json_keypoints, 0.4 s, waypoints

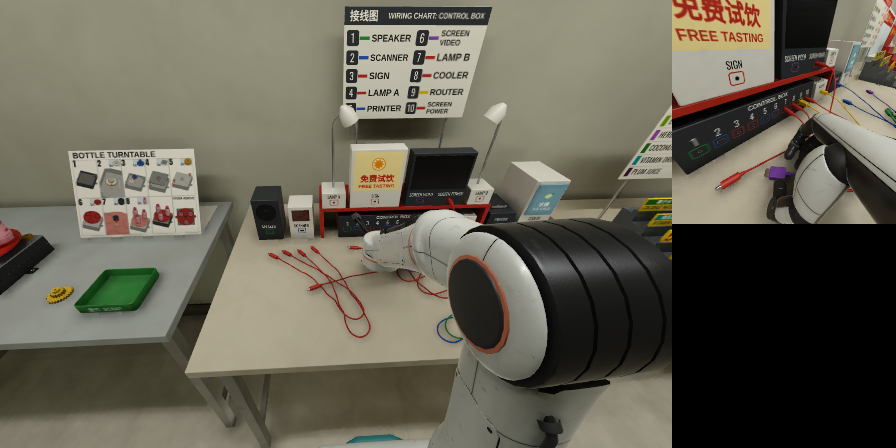R 653 -22 9, 45 24 -86, 47 -88 0, 21, tips 24 36 155, 24 96 156, 9 62 105, -14 57 94, -30 55 85. Base. Head -3 37. Camera 28 152 622, 80 -4 -60, -5 -100 0
{"arm": {"points": [598.5, -50.5, 112.7, 642.8, -3.4, 9.4, 662.4, -39.9, 9.5], "thumb": [23.9, 36.3, 154.9], "index": [24.1, 96.3, 156.2], "middle": [8.6, 61.6, 105.4], "ring": [-13.9, 56.9, 94.1], "little": [-30.1, 55.3, 84.6]}, "base": [0.0, 0.0, 0.000], "head": [-0.051, 0.644]}

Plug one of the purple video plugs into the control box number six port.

{"arm": {"points": [598.8, -50.2, 105.9, 643.1, -3.1, 2.8, 662.9, -39.8, 2.9], "thumb": [23.4, 36.6, 155.3], "index": [24.4, 96.3, 156.2], "middle": [8.4, 62.0, 105.3], "ring": [-13.9, 56.8, 93.2], "little": [-29.8, 55.3, 84.7]}, "base": [0.1, 0.0, 0.000]}
